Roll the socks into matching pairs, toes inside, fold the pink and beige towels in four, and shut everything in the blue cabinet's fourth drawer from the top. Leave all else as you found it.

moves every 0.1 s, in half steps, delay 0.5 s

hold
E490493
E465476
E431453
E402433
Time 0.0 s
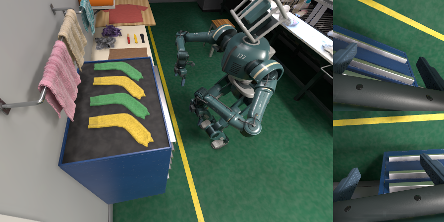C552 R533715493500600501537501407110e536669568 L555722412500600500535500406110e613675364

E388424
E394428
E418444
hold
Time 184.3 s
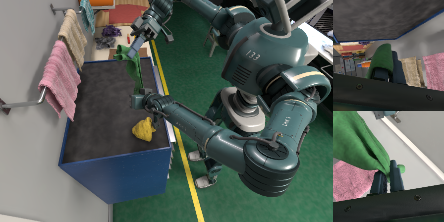C552 R473582367453544424554446436007e515565483 L472629367446554564416462461004e549574278

R502506498 L500500500479520525500
R502506498 L500500500479520525500
R502506500 L500500500479520525500
R502506500 L500500500479520525500
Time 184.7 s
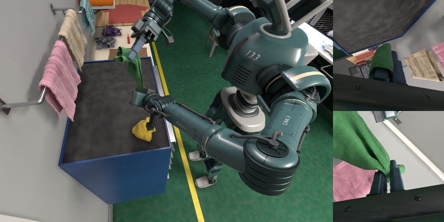C552 R473584367453545424554446435007e514566483 L472629367446554565421442481004e549573278

R502506500 L500500500479520525500
R502506498 L500500500479520525500
R502508498 L500500500479520525500e501510496
R500508500 L500500500479520525500
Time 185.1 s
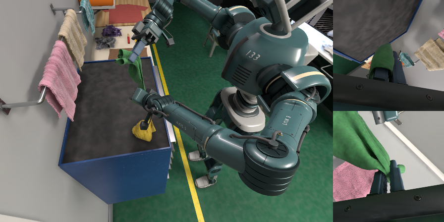C552 R474585367453545424554446435007e514566483 L472629367446554565432427503004e549573278

R500506500 L500500498479520525500
R500506500 L500500500479520525500
R502506500 L500500500479520525500
R502506498 L498500500479520525500
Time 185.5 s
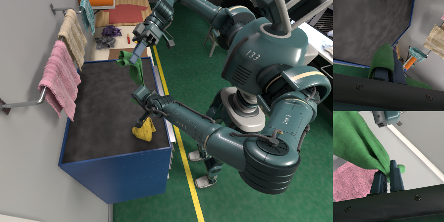C552 R474587367453545424554446435007e514567483 L472629367446554565448418525004e549573279

R500506498 L500500500479520525500
R500508500 L500500500479520525500e500502500
R500508500502500498500 L500500500479522525500e501514496
R500506500503498496500 L500502498479520525500
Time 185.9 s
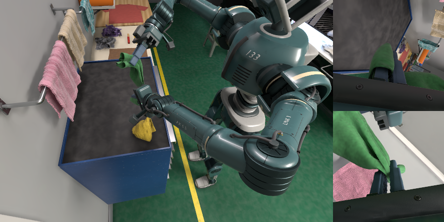C552 R474588366453545424554446435007e514568483 L472629367445554564469416544004e549573278

R500506500503498496500 L500500498479520525500e500506498
R500508502503498496500 L500500500479520525500
R500508502503498496500 L500500502479520525500
R500508502503498496500 L500500502479520525500
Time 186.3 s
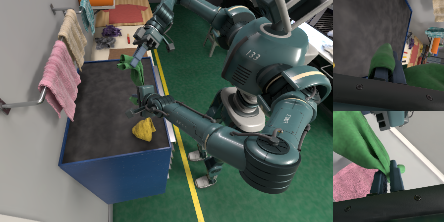C552 R475590366453545424554446436007e513569483 L472629367445554564493420560004e549572279

R500508502503498496500 L500500500479520525500
R500508502503496496500 L500500500479520525500
R498510502 L500500500479522525500e503508494
R497510504503498496500 L500500500479522525500
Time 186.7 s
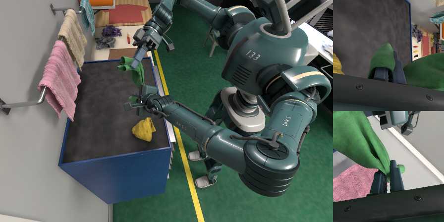C552 R475591366456547424554446435007e513568482 L472629367445554564517432571004e549574278

R497510504503498496500 L500500498479520525500
R498508502503498496500 L500500500479520525500
R497508504503498496500 L500502500479520525500
R497508504503496496500 L500500500479520525500
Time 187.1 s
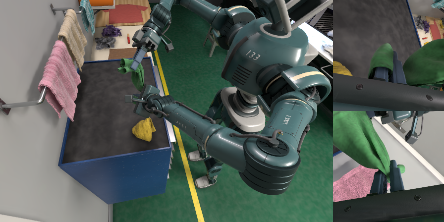C552 R475593367458550424554446435007e513569482 L472629367445553564539449576004e549573279

R497510504 L500500500479520525500
R497508504501498496500 L500500502479520525500
R497510504503498496500 L500500500479520525500
R497510504503498496500 L500500500479520525500e499482508
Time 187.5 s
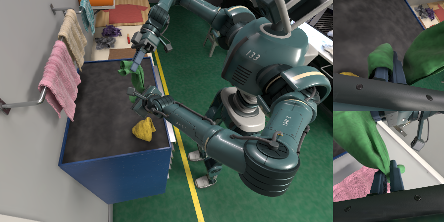C552 R474595367461553424554446435007e513569482 L472629367446554565559470575004e549574278

R497510504503496496500 L500500502479520525500e493444527
R497508506503496496500 L500500502479520525500e492424541
R497510507503498496500e502498502 L498500500479520525500
R497512506503498496500 L500500498479520525500
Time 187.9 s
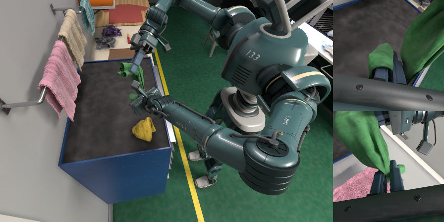C552 R473598368464555424554446435007e513570482 L472629367446554565574493567004e549573279

R495508503503498496500 L500500498479520525500
R497510504503498496500 L500502498480518523500
L498500500487512514500
hold
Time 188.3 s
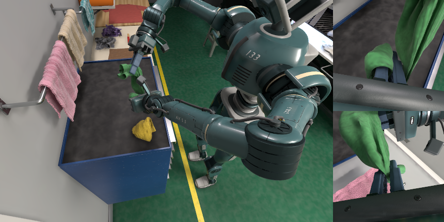C552 R473600369467557425554446435007e513571482 L472629368446553565582518554004e548563284

hold
R498500500
hold
hold
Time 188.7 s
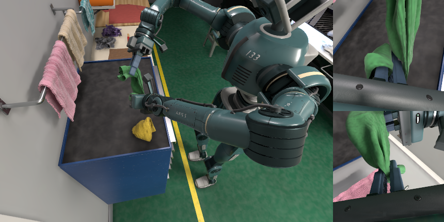C552 R472602370469559426553446435007e512572482 L472629367446554565584537539004e548561285

R491502492502498498500 L502500500499502504500
R481508482505494495500 L502500498497502506500
R478512478505494493500 L501502496497502504500
R479514480505496493500 L500502500497504504500
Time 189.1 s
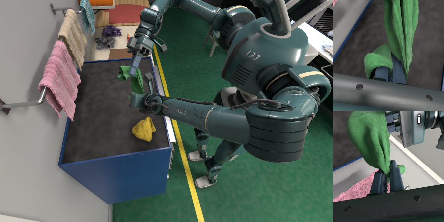C552 R472602370470560426553446435007e512572482 L472629367446554565584542535004e547559287

R483512483505496495500 L500498502497504506500
R485514481505494495500 L500498500497504506500
R486516479503494494500 L500500498497502504500
R487518481503496494500 L498500500495502503500
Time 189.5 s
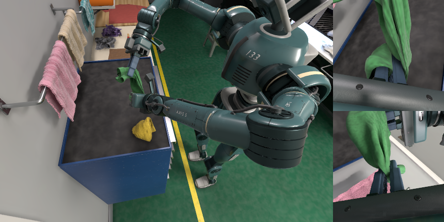C552 R470603368472561426554446435007e511573480 L473629367445553564583544534004e548561285

R489520482505496493500 L500500502495504503500
R491520484505494493500 L500498502497504504500
R493520484505494495500 L500500500497502504500
R495520485505496495500 L500500498497504506500
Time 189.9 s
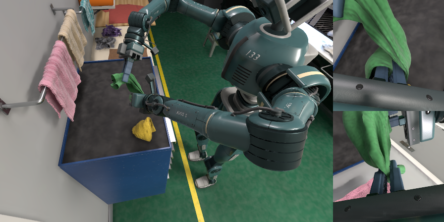C552 R466606364478566428554446435007e507574473 L473629367445553565583547531004e548561285

R499520486505496495500 L500500498497504506500
R500522488505494495500 L500500500497502504500
R500522490505494495500 L500500500497502504500
R502520490505496493500 L500500500495504503500
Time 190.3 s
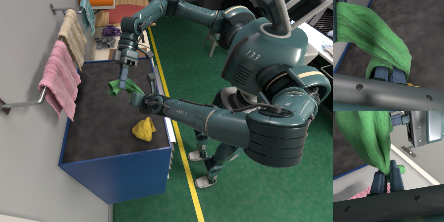C552 R463610360485569429554446435007e505577466 L472629367446554565582550528004e548560285

R504520491505496493500 L500500500495504503500
R503520493505494495500 L500500502497502504500
R503520494505494495500 L500500502497504504500
R505518495505496493500 L500500500497504506500
